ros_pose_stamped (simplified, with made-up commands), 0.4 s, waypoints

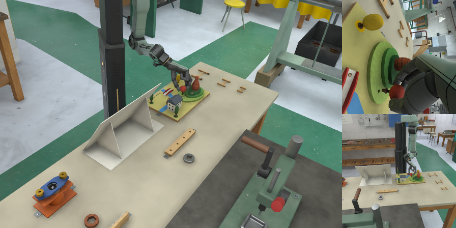R 227 -359 88, 3 -65 -76, 100 7 -2, 29, tips 20 31 149, 31 80 150, 8 80 150, -13 52 68. Base. Camera -468 -1776 1121, 32 72 -62, 93 -35 8
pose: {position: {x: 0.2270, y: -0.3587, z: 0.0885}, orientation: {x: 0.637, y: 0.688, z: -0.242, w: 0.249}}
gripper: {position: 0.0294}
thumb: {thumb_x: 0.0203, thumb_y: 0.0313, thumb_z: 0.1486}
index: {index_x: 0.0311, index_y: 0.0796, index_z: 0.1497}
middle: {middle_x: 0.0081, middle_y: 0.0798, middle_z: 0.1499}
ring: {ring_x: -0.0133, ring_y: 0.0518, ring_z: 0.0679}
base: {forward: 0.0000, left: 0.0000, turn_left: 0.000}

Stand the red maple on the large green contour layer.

pose: {position: {x: 0.2255, y: -0.3604, z: 0.0811}, orientation: {x: 0.631, y: 0.688, z: -0.257, w: 0.249}}
gripper: {position: 0.0155}
thumb: {thumb_x: 0.0213, thumb_y: 0.0506, thumb_z: 0.1434}
index: {index_x: 0.0296, index_y: 0.0699, index_z: 0.1471}
middle: {middle_x: 0.0078, middle_y: 0.0694, middle_z: 0.1465}
ring: {ring_x: -0.0143, ring_y: 0.0518, ring_z: 0.0669}
base: {forward: 0.0003, left: 0.0000, turn_left: 0.000}
